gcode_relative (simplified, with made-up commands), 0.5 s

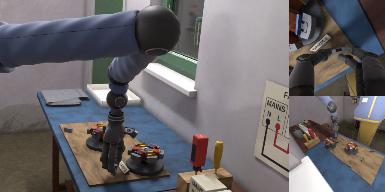R 572 -184 50, 1 0 -100, -69 -72 0, 25, tips 0 -24 174, 15 33 178, -15 14 173. Base. Camera 141 -1367 690, 40 88 -27, 92 -39 8

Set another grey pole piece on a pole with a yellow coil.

G91 G1 X14.2 Y101.7 Z59.4 A-0.2 B0.7 C-13.8 S8.0
M100 (thumb) 0.0 -1.4 1.0
M100 (index) 0.0 -2.1 -1.2
M100 (middle) 0.0 0.7 0.5
